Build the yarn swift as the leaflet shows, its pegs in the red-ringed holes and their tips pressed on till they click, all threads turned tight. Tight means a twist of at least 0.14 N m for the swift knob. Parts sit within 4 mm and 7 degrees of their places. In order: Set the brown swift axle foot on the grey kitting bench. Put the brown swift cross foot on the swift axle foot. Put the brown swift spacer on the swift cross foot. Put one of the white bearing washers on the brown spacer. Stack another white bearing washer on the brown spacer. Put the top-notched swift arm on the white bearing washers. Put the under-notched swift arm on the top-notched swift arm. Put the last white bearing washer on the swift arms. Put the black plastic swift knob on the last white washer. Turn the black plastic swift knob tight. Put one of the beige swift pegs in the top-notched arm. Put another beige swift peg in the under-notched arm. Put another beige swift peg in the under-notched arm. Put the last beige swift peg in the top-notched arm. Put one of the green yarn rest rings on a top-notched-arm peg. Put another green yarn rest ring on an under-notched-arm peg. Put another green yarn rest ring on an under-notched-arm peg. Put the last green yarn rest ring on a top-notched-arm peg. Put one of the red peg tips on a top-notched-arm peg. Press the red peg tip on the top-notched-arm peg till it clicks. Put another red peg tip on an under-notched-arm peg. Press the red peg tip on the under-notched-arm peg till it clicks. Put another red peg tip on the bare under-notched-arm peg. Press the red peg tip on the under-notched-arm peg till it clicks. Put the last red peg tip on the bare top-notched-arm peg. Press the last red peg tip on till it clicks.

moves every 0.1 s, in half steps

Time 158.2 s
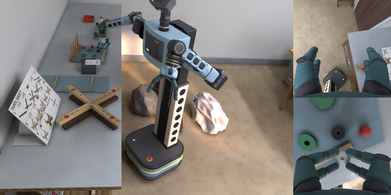C538 R426787780500600500548500588012t519487610i519515609m481516610r481485609e495704765 L534689505479588456402484513112t519566631i519434631m481434631r481566631e604688541

R507424416498496500500e531476506
R508444389500494500500e528486503
R510466369500492500500e516494501
R509478361498492498500e504496501
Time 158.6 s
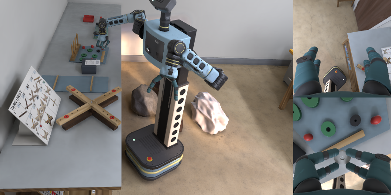C538 R426776765499600501546500589012t519487610i519515609m481516610r481485609e501701766 L534689505479588456402484513112t519566631i519434631m481434631r481566631e604688541

R510486357498492498500e488496500
R510490355498492500500e476496499
R510490355498490500500e467494500
R512490356498490500500e456496497
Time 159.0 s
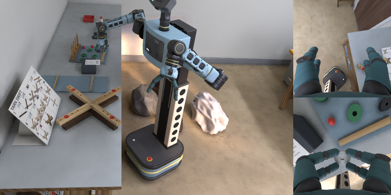C538 R427774741499600501541499591011t519487609i519515609m481516610r481485609e498700766 L534689505479588456402484513112t519566631i519434631m481434631r481566631e604688541

R512490356498492500500e442500493
R510490355498492500500e427498488
R510490355496492499500e416498481
R510490355496492499500
